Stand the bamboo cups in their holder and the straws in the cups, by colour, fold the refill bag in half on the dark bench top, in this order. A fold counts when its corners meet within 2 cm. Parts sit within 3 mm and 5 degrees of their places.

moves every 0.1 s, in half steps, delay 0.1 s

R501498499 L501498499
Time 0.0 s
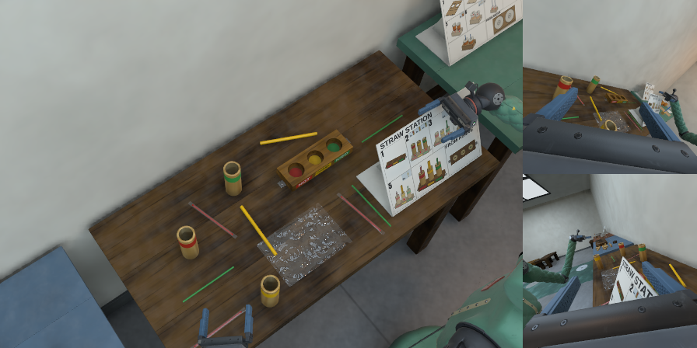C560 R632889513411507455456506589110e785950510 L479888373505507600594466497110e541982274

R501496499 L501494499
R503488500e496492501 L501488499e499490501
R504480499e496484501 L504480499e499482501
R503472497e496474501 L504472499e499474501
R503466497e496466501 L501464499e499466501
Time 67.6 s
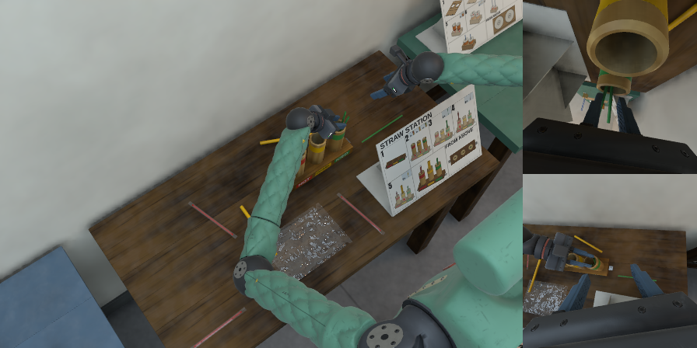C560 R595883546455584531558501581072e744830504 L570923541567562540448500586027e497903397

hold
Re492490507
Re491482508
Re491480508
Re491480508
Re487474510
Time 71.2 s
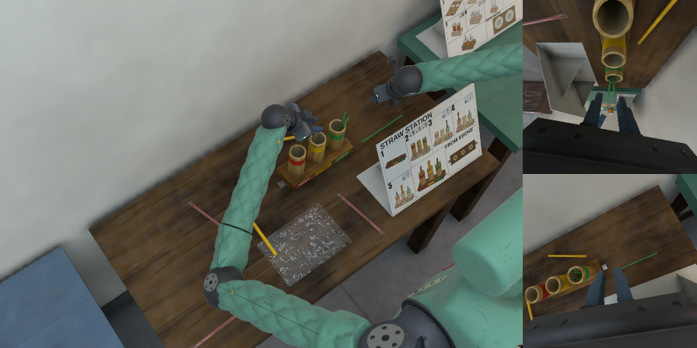C560 R597903549479590537593507536018e726807514 L545902522561571535464486592027e476891384

R508564506487554497500e435526528 L403482410513538538500
R505560506487556497500e436524527 L400478410515538539500
R508564503485556496500e435530525 L399482409514538541500
R506562502486554495500e436532524 L400482410514536541500
R503560502488554496500e437534522 L400478413513536538500
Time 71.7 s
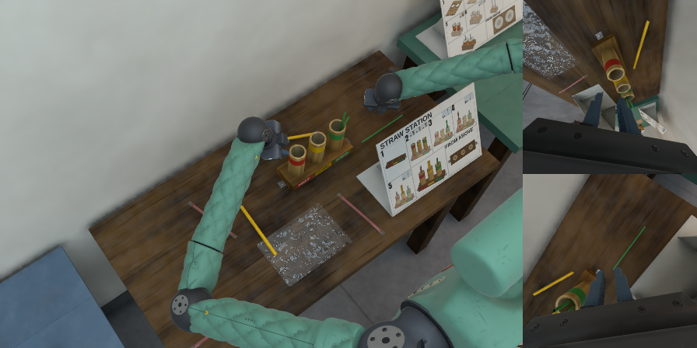C560 R599921552500595531599505485018e712813520 L519898499543586528504468595027e457879366

R504564501487554497500e434536520 L397482410513538538500
R503562502487554497500 L399480412515538539500
R503556502488550496500 L404478415515536539500
R503554502488548496500 L399476414513534538500
R503544500491540498500 L402478417513534538500
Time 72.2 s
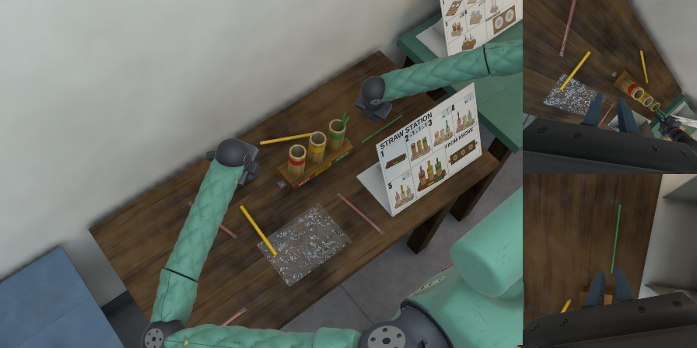C560 R600939553515598515580497440018e700821524 L493893476519593530547465581027e445865341

R503538500493534499500 L401478416513536538500
R501526498494526498500 L404476415513536538500
R500516500496518499500 L402476417513534538500e489452390
R501506498 L406476419515534537500
R503500500500502500500 L414478425514532534500
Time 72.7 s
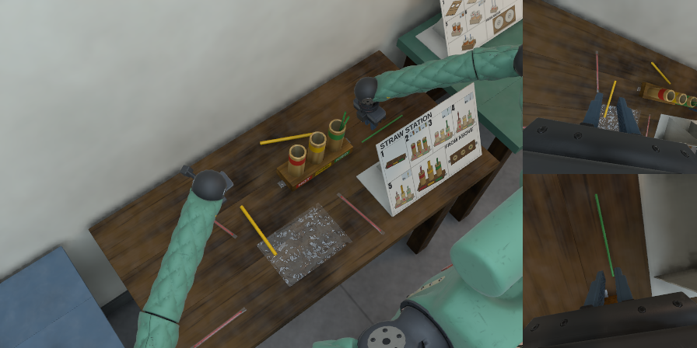C560 R600948553519598503559491420018e695828525 L466888454497592539580479556027e440852310

R501498498 L426480435512528530500
L438482447510522526500
L455486463507516521500
L468490473505512514500
L484494485502506507500
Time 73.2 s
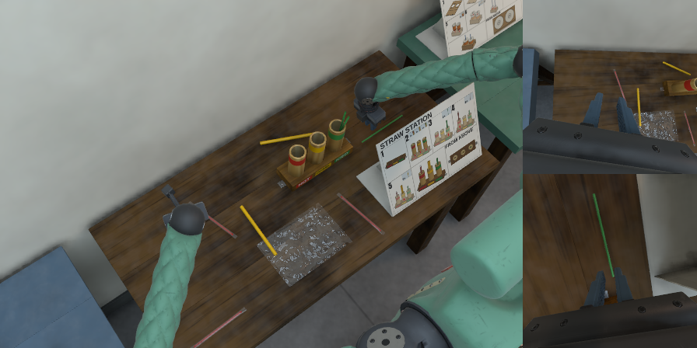C560 R600948553520598503558491419018e695828525 L448883438484585550594497534027e442842285

L495496494500502503500
hold
hold
hold
L504496498
R504498501 L507496501
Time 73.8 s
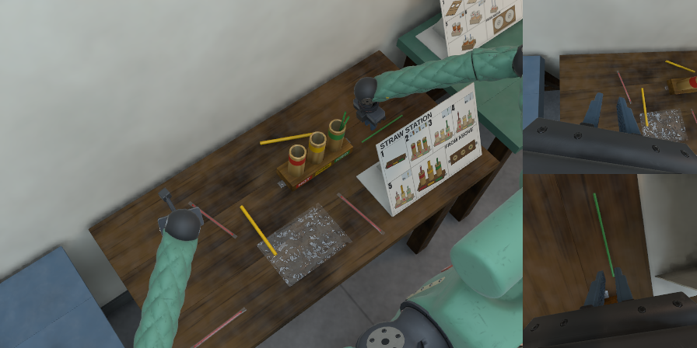C560 R600949553520598503558491419018e694828525 L445883436483584551595500531027e442840282

hold
R504498501
hold
hold
R507524498e480514503
R510552497e469528504
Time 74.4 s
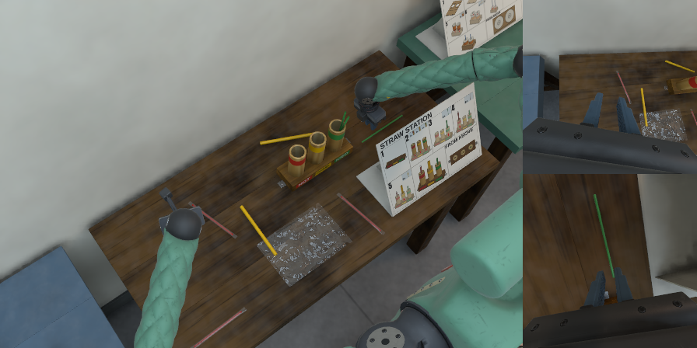C560 R600949554520598503558491419018e695828525 L446883437483584551595500531027e442840282

R510566497e468534503
R510562497
R508548496
R504530498
R502514497
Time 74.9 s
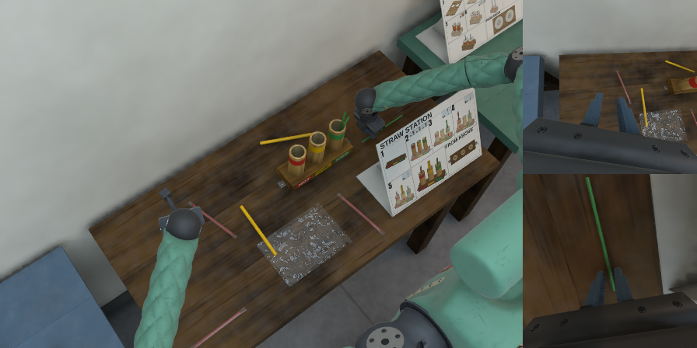C560 R602964553520598503558490419018e691835525 L446883437483584551595500531027e442841282

hold
hold
hold
R503498500500500500482
hold
hold
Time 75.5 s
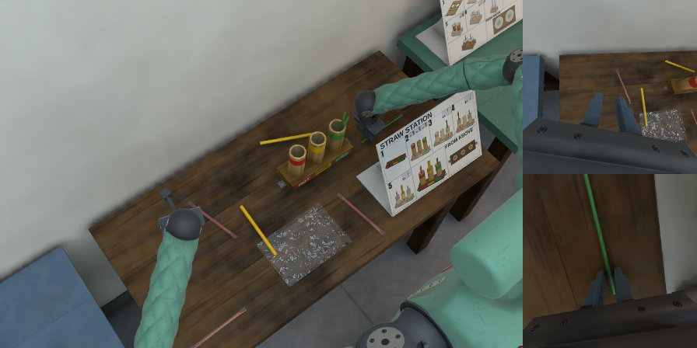C560 R602966553520598503558491419018e690836525 L446883436483584551595500531027e442841282

hold
hold
hold
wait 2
R501470498
R501438498
